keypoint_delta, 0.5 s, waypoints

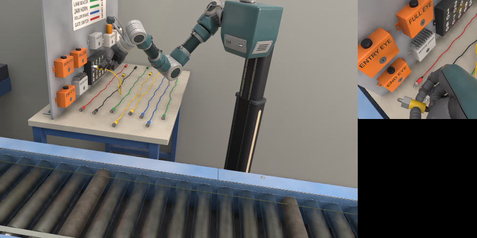R -294 408 1260, -53 71 -47, -32 34 88, 2, tips 19 35 107, 18 59 109, 6 45 63, -10 43 56, -22 42 51. Base. Camera 1486, 4 43 90, 100 -9 0

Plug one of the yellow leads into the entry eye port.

R450512498490512530505512522t501514491i504482488m500500499r499501499l500500499 B500500500
